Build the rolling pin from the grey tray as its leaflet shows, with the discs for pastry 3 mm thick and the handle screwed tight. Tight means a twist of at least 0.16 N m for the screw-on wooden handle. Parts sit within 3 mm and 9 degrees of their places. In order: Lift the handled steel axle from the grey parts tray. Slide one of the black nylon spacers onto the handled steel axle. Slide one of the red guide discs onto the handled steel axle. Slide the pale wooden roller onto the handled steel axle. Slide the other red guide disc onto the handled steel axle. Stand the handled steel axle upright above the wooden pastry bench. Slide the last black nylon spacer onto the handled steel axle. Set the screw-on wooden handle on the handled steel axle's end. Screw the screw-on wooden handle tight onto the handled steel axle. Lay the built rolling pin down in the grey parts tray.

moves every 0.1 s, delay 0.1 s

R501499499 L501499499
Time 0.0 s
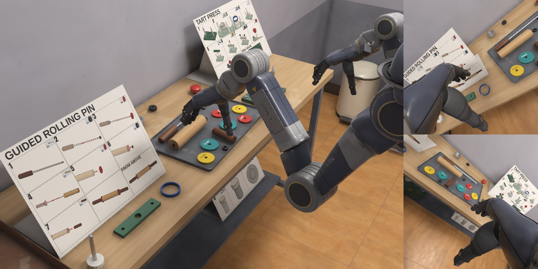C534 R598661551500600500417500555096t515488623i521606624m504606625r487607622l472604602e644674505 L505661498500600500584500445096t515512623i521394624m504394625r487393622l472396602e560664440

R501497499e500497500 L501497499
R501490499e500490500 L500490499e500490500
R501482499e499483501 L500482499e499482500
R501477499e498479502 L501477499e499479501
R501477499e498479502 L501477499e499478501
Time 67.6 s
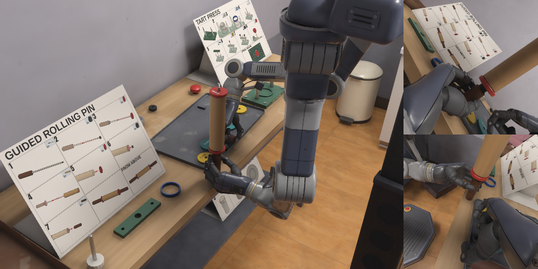C534 R524713549523596481436500423037t515511613i515582613m506544574r490541566l478539559e595656551 L510707521460487591591511541020t516472625i522437626m504438625r488439621l472441609e550661440

R500504500t502512495i502489496
R500508500t500501500i500500499
R500511500t500502498i500497498m500500498r500500498l501500499
R500511500t500501499i500497499m500500501r500499500l501500500
R499510501i500496500m500500501r500500501
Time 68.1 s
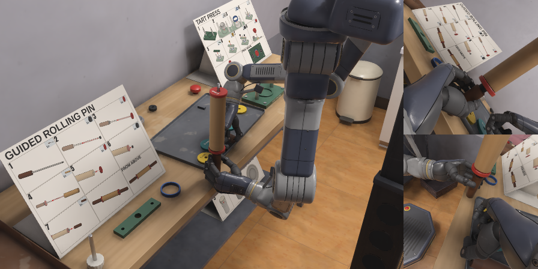C534 R524716550523595481436500424023t516520607i517573608m506544573r490540566l479539559e595655551 L510707521460487591591511541020t516472625i522437626m504438625r488439621l472441609e550661440

R497508502t501500500i500500501r500500501l500500501
R494505504t500503500i500498500m500500499r500500499l500501500
R494503505t500502500i500499500m500499500r500500499
R493502505i500498499m500500499
R493501505i500501500m500500501r500500501l500500501
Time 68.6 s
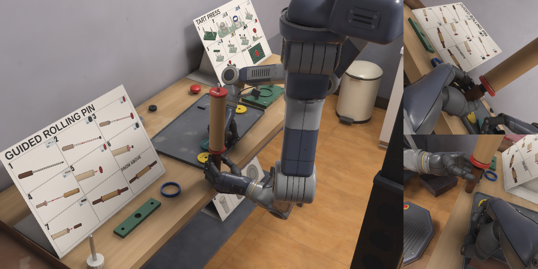C534 R521720552523596481436500423017t517524606i517569608m506544574r490540565l479539559e591654553 L510707521460487591591511541020t516472625i522437626m504438625r488439621l472441609e550661440

R494501506
R496503504
R497503502
R499503501
R500503500
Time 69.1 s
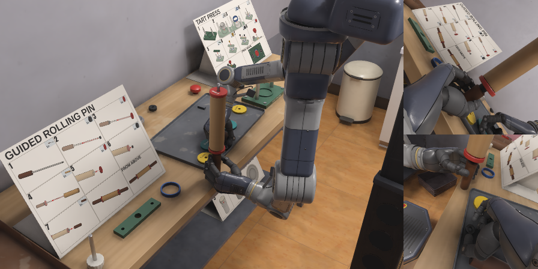C534 R518722554523595481436500423017t517525606i517570607m506544575r490540566l479539560e586651555 L510707521460487591591511541020t516472625i522437626m504438625r488439621l472441609e550661440

R501503499
hold
R501500499
hold
hold
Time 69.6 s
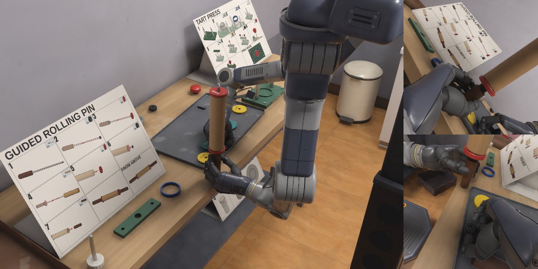C534 R518723554523596481436500424017t517525606i517570607m506544575r490540566l479539560e586651555 L510707521460487591591511541020t516472625i522437626m504438625r488439621l472441609e550661440

hold
Rt501505500i501495500
hold
Ri500495500
Ri500495500 Lt493469487i498519493m501506498r501504499l500502499
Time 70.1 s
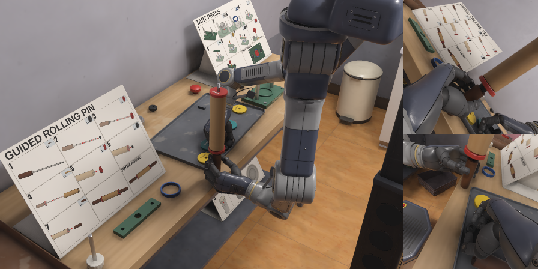C534 R518723554523596481436500424011t518529606i518565607m506544575r490540566l479539560e586651555 L510707521460487591591511541020t516472625i522437626m504438625r488439621l472441609e550661440

Rt500501500i500495500
Rt500502500i501495500
Rt500499500i500499500
Rt500501499i500498499m500500498r500500499l500500499
Rt500504498i500496497m500500497r500500497l501500497
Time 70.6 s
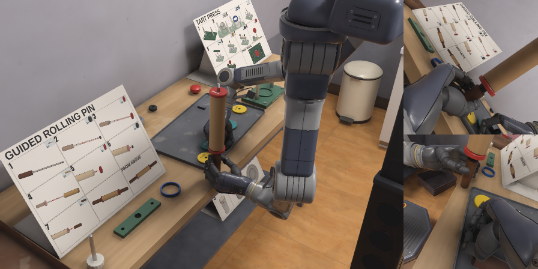C534 R518723554523596481436500424008t518529606i518561608m506544575r490540566l479539560e586651555 L510707521460487591590511541020t515472624i521437626m505438625r488439621l472441609e550661440

Rt500506497i501495497m500500497
R501494500t500506498i501494497m500500497r500500497l501500497
R501483499i501493497m500500497r500500497l501500498
R501471498500504500500m500500497r500500497l500500498
R500461496500510500500m500500497r500500497l500500498 Lt495469488m500505498l500503499
